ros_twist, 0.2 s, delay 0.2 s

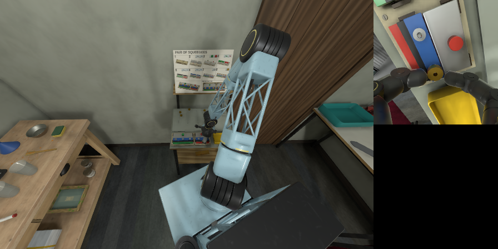R 455 -226 47, 8 -8 -99, 68 -73 11, 24, tips 0 -25 158, 30 125 157, 0 23 160, -30 125 157. Camera 8 170 936, 57 -27 -78, -43 -90 0

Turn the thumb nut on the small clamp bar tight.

twist: {linear: {x: 0.000, y: 0.000, z: 0.000}, angular: {x: 0.00, y: 0.00, z: 1.83}}
gripper: {position: 0.024}
thumb: {thumb_x: 0.000, thumb_y: 0.000, thumb_z: 0.000}
index: {index_x: 0.000, index_y: 0.000, index_z: 0.000}
middle: {middle_x: 0.000, middle_y: 0.000, middle_z: 0.000}
ring: {ring_x: 0.000, ring_y: 0.000, ring_z: 0.000}
